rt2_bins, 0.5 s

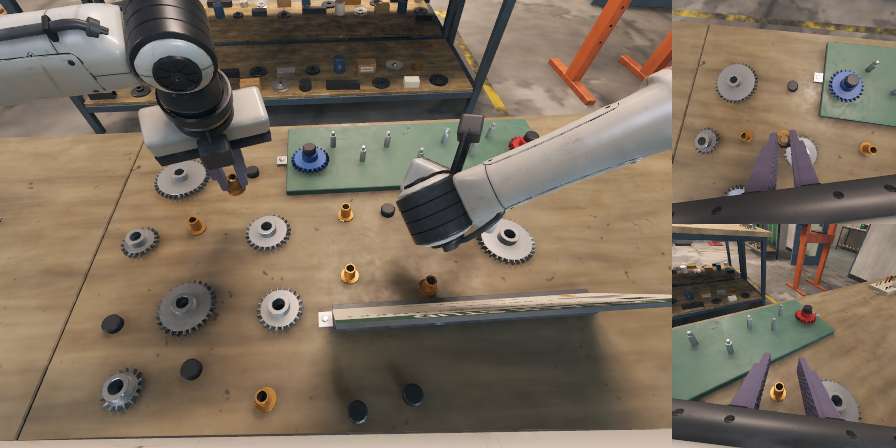R 523 -231 903, 68 -49 -54, -59 -81 0, 42. L 498 153 937, 32 11 -94, 33 -94 0, 17. Base. Camera 143 -1 1303, 59 -1 -81, -1 -100 0

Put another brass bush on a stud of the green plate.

0 125 129 119 146 156 165 172 164 74 127 130 129 88 255 128 128 128
